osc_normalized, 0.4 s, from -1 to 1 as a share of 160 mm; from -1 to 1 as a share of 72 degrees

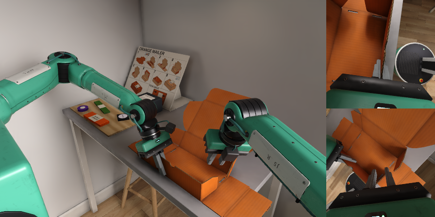R 583 -123 102, 16 38 -91, 75 -64 -14, 25. L 510 22 18, 1 -42 -91, -100 1 -2, 3. Base. Camera 122 -395 525, 62 65 -44, 72 -69 -2

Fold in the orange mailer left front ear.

[0.131, -0.064, 0.016, -0.109, 0.113, -0.345, 0.34, 0.000, 0.000, 0.000, 0.000, 0.000, 0.000, 0.99, 0.000, 0.000, 0.000]
